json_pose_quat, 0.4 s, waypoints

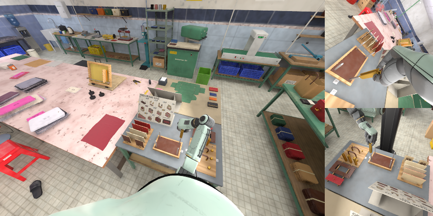R 608 70 258, 25 3 -97, -5 100 2, 6, tips 20 38 148, 21 73 151, 8 54 76, -13 51 68. Base. Head 23 46. Camera 105 31 1009, 64 27 -72, 39 -92 0
{"arm": {"position": [0.608, 0.070, 0.258], "rotation": [0.129, -0.025, 0.991, 0.012], "gripper": 0.006, "thumb": [0.020, 0.038, 0.148], "index": [0.021, 0.073, 0.151], "middle": [0.008, 0.054, 0.076], "ring": [-0.013, 0.051, 0.068]}, "base": [0.000, 0.000, 0.000], "head": [0.401, 0.798]}

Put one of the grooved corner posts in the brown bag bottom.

{"arm": {"position": [0.606, 0.069, 0.244], "rotation": [0.128, -0.025, 0.991, 0.013], "gripper": 0.000, "thumb": [0.022, 0.052, 0.144], "index": [0.024, 0.058, 0.145], "ring": [-0.013, 0.050, 0.069]}, "head": [0.392, 0.798]}
